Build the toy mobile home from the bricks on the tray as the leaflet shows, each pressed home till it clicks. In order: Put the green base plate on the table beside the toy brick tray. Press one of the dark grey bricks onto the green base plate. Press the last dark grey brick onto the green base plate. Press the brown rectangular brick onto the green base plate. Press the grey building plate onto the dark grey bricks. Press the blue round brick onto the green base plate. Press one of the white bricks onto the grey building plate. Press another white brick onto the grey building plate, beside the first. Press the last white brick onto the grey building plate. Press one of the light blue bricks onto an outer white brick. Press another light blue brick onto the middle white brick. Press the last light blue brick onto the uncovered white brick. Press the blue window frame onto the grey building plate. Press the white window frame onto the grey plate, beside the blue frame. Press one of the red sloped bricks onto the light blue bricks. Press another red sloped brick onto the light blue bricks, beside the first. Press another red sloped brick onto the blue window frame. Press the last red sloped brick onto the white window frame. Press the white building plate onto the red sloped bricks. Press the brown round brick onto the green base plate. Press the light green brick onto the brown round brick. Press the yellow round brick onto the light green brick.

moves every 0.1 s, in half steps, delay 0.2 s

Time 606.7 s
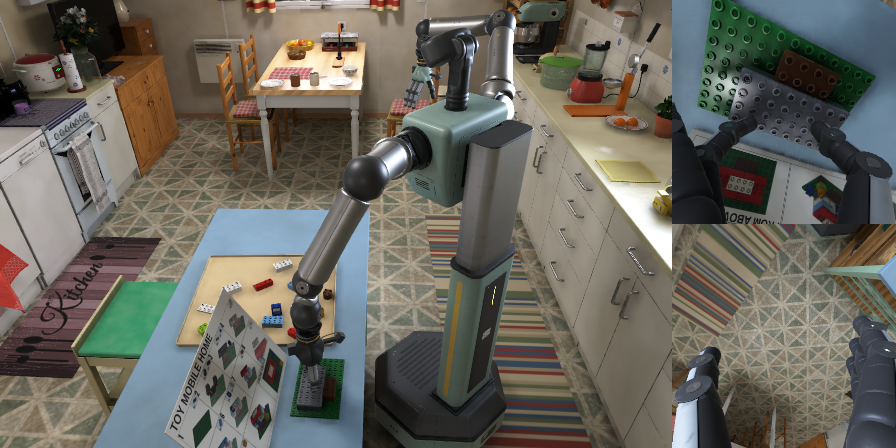C534 R586679748500600501424501435126t500425645i523574647m500574647r477574647e648598701 L476762459499600499525500403054t500536645i523399631m500465646r477397629e516627480

L511472604500532500500t500495500m500505500e490472516
L508486616502544499500t500491500m500509500e478484515
L508494623502552499500t500496500m500503500
L510498622502552499500t500494499i500499499m500509498r500502502
L511500627502554499500t500499500i500498498m500501500r500500499
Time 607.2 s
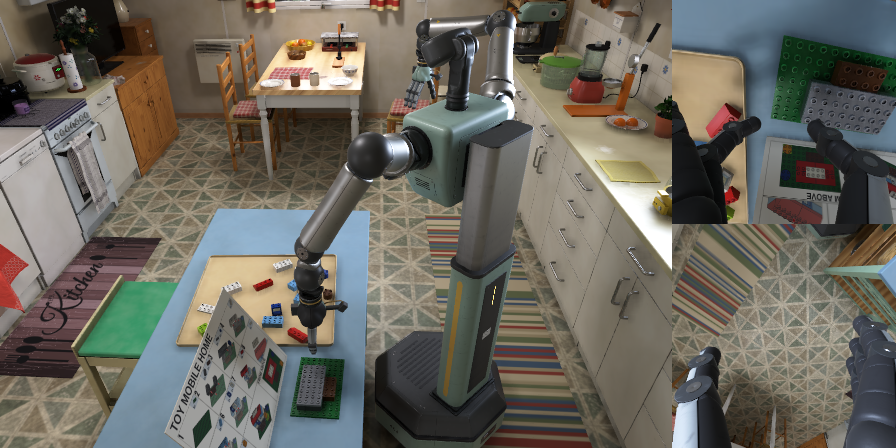C534 R586680748500600501424500435126t500425645i523574647m500574647r477574647e648598701 L477754484500600499497499400044t500532645i523400631m500471647r477397629e519616484

L511500624500552500500t500496500m500504500r500500499
L511498627500552500500t500495499m500505499r500501500
L510498622502552499500t500488497i500501500m500517495r500503503e433540512
L510500622502552499500t500498500i500497497m500501500r500499500e427552511
L508500623500552500500t500497500i500497497m500504500r500499500
